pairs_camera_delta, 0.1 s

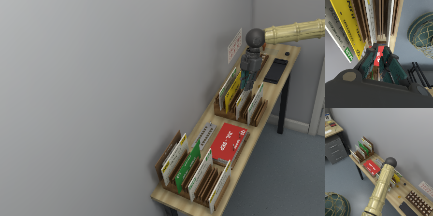R 397 -107 1576, -4 86 51, 64 42 -65, 15. Base. Camera 1317, -17 -70 -70

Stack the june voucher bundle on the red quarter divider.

position x=+0 y=-18 z=+25 rotation rx=+8.8 ry=-5.3 rz=-14.8
